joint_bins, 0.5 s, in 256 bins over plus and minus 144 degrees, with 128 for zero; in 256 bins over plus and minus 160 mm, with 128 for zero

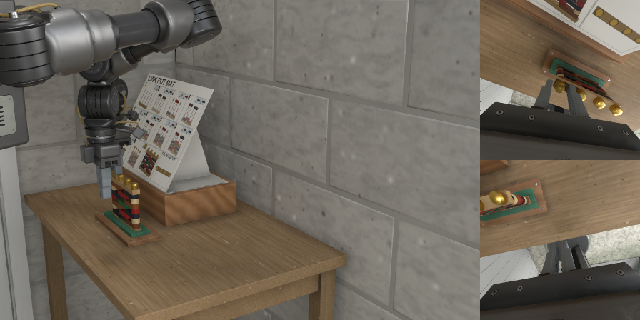R joints 99 16 -118 138 -66 -13 51, 337 -153 160, 0 0 -100, -42 -91 0, 7. L joints 93 -3 -112 79 -69 7 -19, 520 -2 145, 0 0 -100, -22 -98 0, 30. Torso joints 777. Camera -582 -1118 589, 81 53 -26, 54 -84 -1

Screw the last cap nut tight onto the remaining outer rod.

128 128 128 128 128 128 128 20 128 128 128 128 128 128 127 21 128
